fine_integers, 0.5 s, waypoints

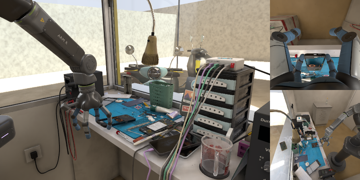R 415 227 27, 4 5 -100, 1 100 5, 108, tips 0 -62 147, 62 0 147, 0 62 147, -62 0 147. Camera 641 -450 361, -8 96 -26, 100 7 -3
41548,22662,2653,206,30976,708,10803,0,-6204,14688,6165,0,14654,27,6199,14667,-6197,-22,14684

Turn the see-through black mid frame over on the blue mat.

41351,22650,1653,190,31395,-4,13007,0,-7304,14688,7265,0,14654,-355,7368,14698,-7346,432,14690
